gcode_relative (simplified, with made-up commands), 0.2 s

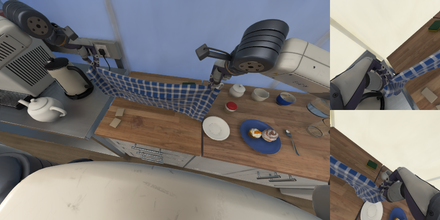R 475 -117 284, 0 0 -100, 100 -2 0, 0, tips 16 37 124, 24 47 125, 6 47 125, -11 43 56, -22 41 51. L 528 424 282, 0 0 -100, -99 12 0, 0, tips 15 -41 124, 26 -50 125, 6 -51 125, -10 -43 56, -22 -42 51. Base. Camera 120 13 590, 56 10 -83, 17 -98 0

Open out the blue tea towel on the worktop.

T1 G91 G1 X-8.2 Y-0.5 Z10.4
T2 G91 G1 X-6.8 Y-0.8 Z10.7 A-0.1 B0.3 C0.4 S0.0
